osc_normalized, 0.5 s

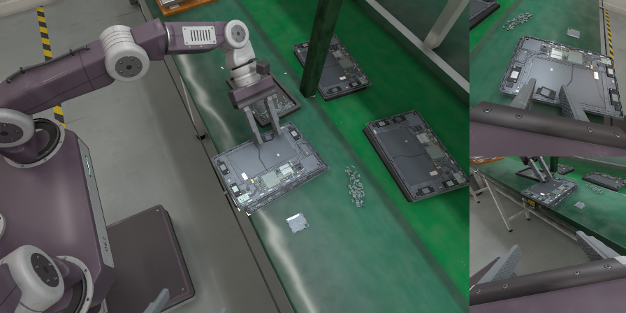R 287 -305 837, 61 57 -55, 75 -63 19, 110. L 608 4 789, 6 -71 -70, -100 -8 0, 48. Camera 377 -373 1456, 16 46 -87, 91 -40 -5

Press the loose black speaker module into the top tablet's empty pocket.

[0.000, 0.000, 0.000, 0.000, 0.000, 0.000, -1.00, -0.001, 0.004, 0.003, -0.003, 0.002, -0.001, 0.29]
